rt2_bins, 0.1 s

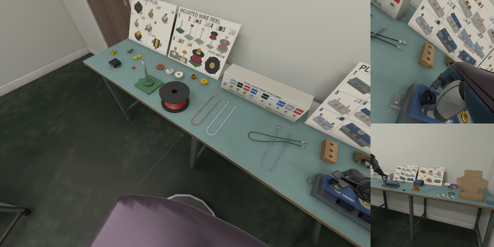R 416 -415 73, 1 0 -100, 88 -48 1, 11, tips 9 22 104, 14 54 106, 6 38 52, -9 36 47, -18 35 42. Base. Camera 116 25 601, 51 22 -83, 40 -92 0

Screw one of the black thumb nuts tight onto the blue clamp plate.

0 128 128 128 127 127 113 255 128 128 128 128 128 128 128 128 128 128 128 128 128 128 128 128 128 128
